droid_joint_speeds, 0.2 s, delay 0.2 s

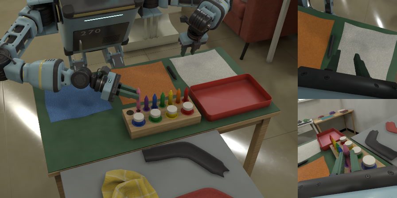R joints 116 40 -91 107 -122 13 24, 594 5 887, 45 85 -27, 89 -46 1, 15. L joints 126 65 -82 118 112 -109 -123, 387 316 870, -34 0 -94, 0 100 -1, 37. Torso joints 278. Base. Camera 1518 -304 1731, -70 27 -67, 35 94 1

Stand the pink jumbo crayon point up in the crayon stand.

[0.00, 0.00, -0.01, -0.01, 0.00, -0.01, 0.00, 0.91, 0.00, 0.00, 0.00, 0.00, 0.00, 0.00, 0.00, 0.67, 0.000, 0.000, 0.000, 0.00]
